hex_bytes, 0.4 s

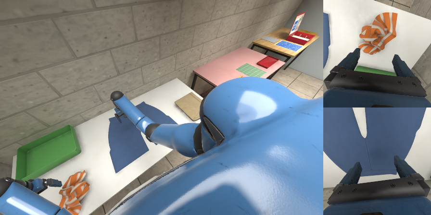R -268 719 472, 0 100 0, -77 0 -64, 94. L -583 721 17, 0 100 0, -77 0 -64, 94. Base. Head -40 52. Camera 939, 0 79 62, 100 0 0

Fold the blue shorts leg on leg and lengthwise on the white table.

800800800800800800000800800800800800800000AD8563A4C800800
